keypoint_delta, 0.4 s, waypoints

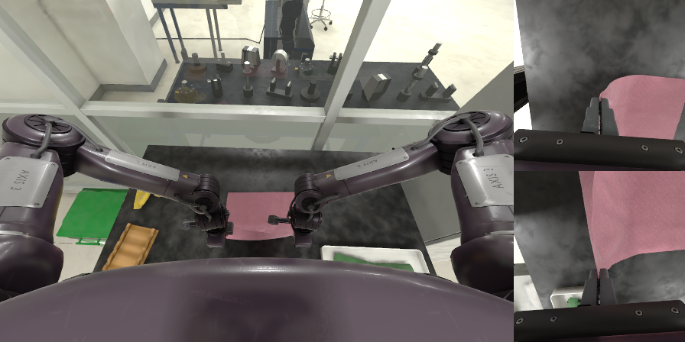R 145 695 167, 9 100 0, 4 0 100, 2. L -119 695 166, 0 100 0, 4 0 100, 2. Base. Head 0 58. Camera 1622, 0 85 53, 100 0 0

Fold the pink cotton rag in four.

R503500529498500500497501491 L499500529500501491504500500 B500500500
